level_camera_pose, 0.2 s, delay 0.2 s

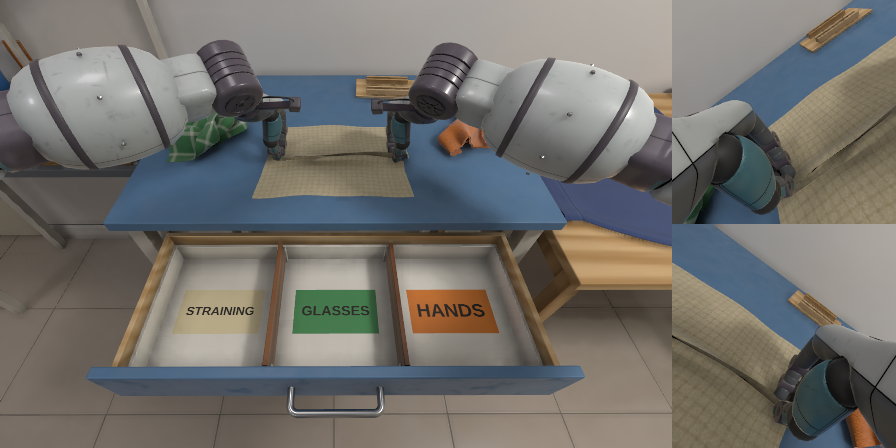R 137 466 601, 0 100 1, -5 -1 100, 0, tips 22 48 151, 29 66 153, 6 65 152. L -135 465 604, 0 100 0, -6 0 -100, 0, tips 22 -51 150, 30 -64 153, 6 -67 153. Base. Head 0 50. Camera 599, 0 77 64, 100 0 0
R534616400500600501495499600000t500500500i500500500m500500500 L466616401500600500494500400000t500500500i500500500m500500500 B500500500 E500500

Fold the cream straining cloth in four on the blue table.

R534610400500600500495500600000t501511497i500491497m500498500 L467610401500600500494500400000t500490497i500509498m501506499
